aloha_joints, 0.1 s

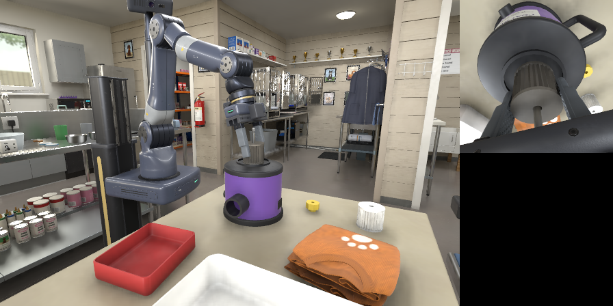R joints 22 23 86 0 55 0, 510 -181 171, 25 -10 -96, 37 93 0, 54. Torso joints 463. Base. Camera 690 -787 299, -37 91 -21, 93 37 -1
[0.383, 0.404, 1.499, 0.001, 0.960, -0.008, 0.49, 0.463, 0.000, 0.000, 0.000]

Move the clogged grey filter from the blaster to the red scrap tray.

[0.381, 0.375, 1.437, -0.001, 1.053, -0.006, 0.43, 0.463, 0.000, 0.000, 0.000]
